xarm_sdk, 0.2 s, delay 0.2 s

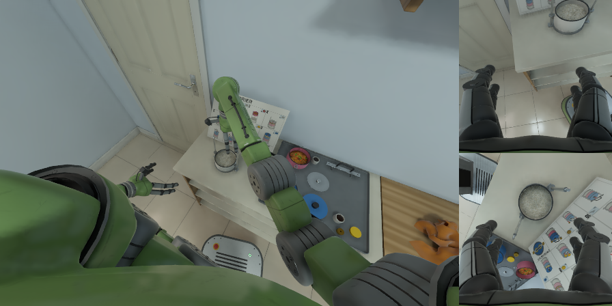R 545 119 222, 2 -2 -100, 91 41 1, 126, tips 18 -71 146, 18 71 147, -18 71 147, -18 -70 147. L 329 376 133, 69 -25 -68, -44 -89 -12, 126, tips 18 74 147, 18 -74 147, -18 -74 147, -18 74 147. Base. Camera 102 19 770, 55 12 -83, 21 -98 0
right.set_servo_cartesian([544.5, 119.0, 221.6, 179.1, 1.4, 114.4])
right.set_gripper_position(846)
right.move_thumb(18.1, -70.8, 146.4)
right.move_index(18.4, 70.7, 146.8)
right.move_middle(-18.4, 70.7, 146.9)
right.move_ring(-18.4, -70.4, 147.1)
left.set_servo_cartesian([329.4, 376.3, 132.9, -169.7, -46.1, -33.8])
left.set_gripper_position(850)
left.move_thumb(18.4, 74.0, 146.6)
left.move_index(18.4, -74.1, 146.5)
left.move_middle(-18.4, -74.1, 146.5)
left.move_ring(-18.4, 74.1, 146.5)
base.move(0.0, 0.0, 0.0)

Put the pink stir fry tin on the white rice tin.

right.set_servo_cartesian([567.7, 26.8, 236.4, 179.0, 0.9, 96.5])
right.move_thumb(18.0, -70.8, 146.4)
right.move_index(18.4, 70.7, 146.7)
right.move_middle(-18.4, 70.8, 146.8)
left.set_servo_cartesian([329.5, 375.2, 133.3, -169.5, -46.0, -33.9])
base.move(-0.1, 0.1, 0.0)
